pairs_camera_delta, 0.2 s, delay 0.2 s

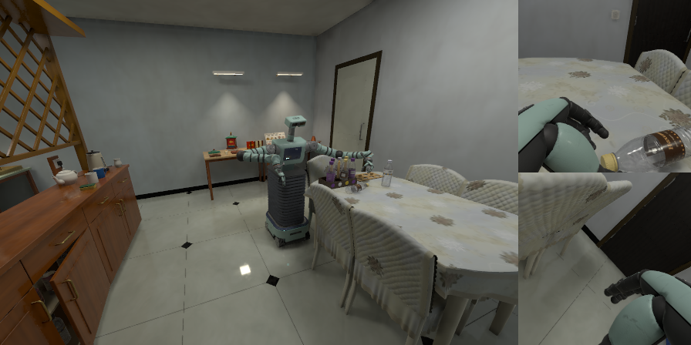R 178 84 1512, 5 95 32, 32 29 -90, 81, tips 13 -10 103, 18 89 104, 3 90 105. L 907 -10 1630, -67 74 -10, -43 -27 86, 29, tips 12 -10 105, 12 -67 105, 5 -36 62. Base. Camera 675, -4 -95 -31

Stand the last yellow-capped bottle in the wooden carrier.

R: position x=+0 y=+1 z=+0 rotation rx=+0.1 ry=+0.0 rz=+0.0 thumb thumb_x=+0 thumb_y=+0 thumb_z=+0 | L: position x=+21 y=+41 z=-13 rotation rx=+0.1 ry=+0.0 rz=+0.0 grip=+1 thumb thumb_x=+0 thumb_y=+0 thumb_z=+0 index index_x=+0 index_y=+0 index_z=+0 middle middle_x=+0 middle_y=+0 middle_z=+0 | base forward=+0 left=+0 turn_left=+0.0
